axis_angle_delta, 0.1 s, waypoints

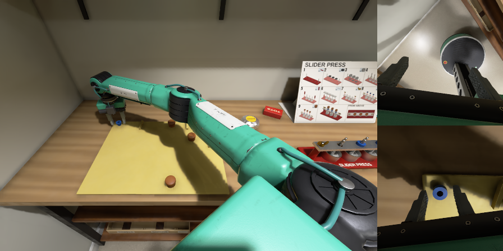R 802 -131 32, 1 0 -100, -43 -90 -1, 46. L 350 353 328, 0 0 -100, 0 -100 0, 110. Base. Head -37 42. Camera 122 -49 532, 59 -45 -67, -61 -80 0

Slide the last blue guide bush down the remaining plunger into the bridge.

right position: 0.0 0.0 0.0; gripper: 1.4
left position: 0.0 -0.1 0.0; rotation: -0.89 -0.45 0.00 0.2
base: 0.0 0.0 0.0
head: 0.2 0.0
